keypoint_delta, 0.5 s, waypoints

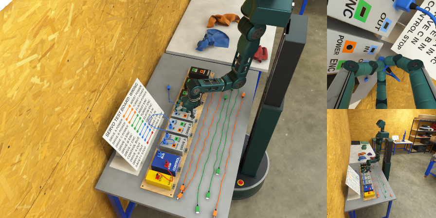R 16 1431 1137, -60 77 21, -73 -64 26, 6, tips 0 -3 144, 14 8 150, -14 8 150. Base. Camera 1556, -4 78 62, 100 5 0

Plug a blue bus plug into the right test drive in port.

R500518499503504498497498500t500500500i469489478m531487477 B500500501
